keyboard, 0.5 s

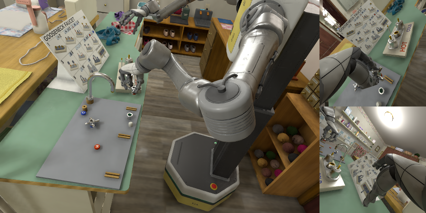R -132 448 1216, -40 79 -47, -52 -62 -59, 104, tips 9 -10 133, 25 112 135, 6 113 135, -11 113 131. L -58 499 676, 0 100 0, 82 0 -57, 23, tips 15 -26 134, 27 -57 135, 7 -73 135, -11 -46 60. Base. Camera 1479, 8 66 75, 99 -12 0

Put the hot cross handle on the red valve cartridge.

R> a1 f1 w1 L> a30 r28 w138 q7 x15 thumb -1 0 0
